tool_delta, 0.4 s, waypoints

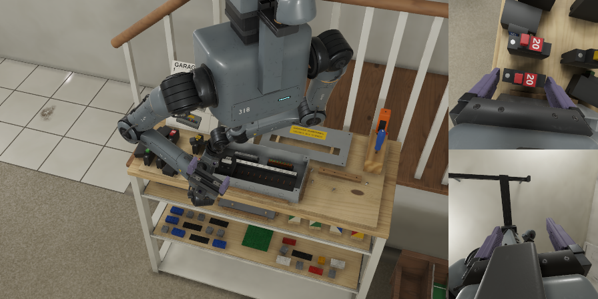R -70 1061 933, 15 -92 -35, 85 30 -43, 94. L -137 1574 1419, -40 91 13, 32 0 95, 94. Base. Camera 1625, -2 72 69, 100 3 0

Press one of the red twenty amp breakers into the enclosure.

R500500500 L500500500500500500460 B500500500
